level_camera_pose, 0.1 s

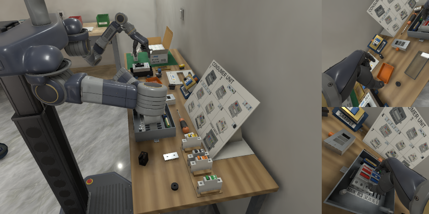R -63 582 825, 1 100 0, 99 -1 16, 27, tips 14 16 124, 15 70 125, 6 45 63, -10 43 56, -22 42 51. L -129 430 1211, 0 100 0, -97 0 26, 49, tips 15 -3 124, 15 -91 126, 6 -44 74, -10 -40 66, -21 -39 60. Base. Camera 656, -2 56 83, 100 4 0
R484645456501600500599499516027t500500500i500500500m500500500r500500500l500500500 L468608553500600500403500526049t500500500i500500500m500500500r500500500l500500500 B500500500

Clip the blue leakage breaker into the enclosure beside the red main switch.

R484646456501600500599499515012t502523495i503478493l501500501 L468608553500600500403500526048l500499500
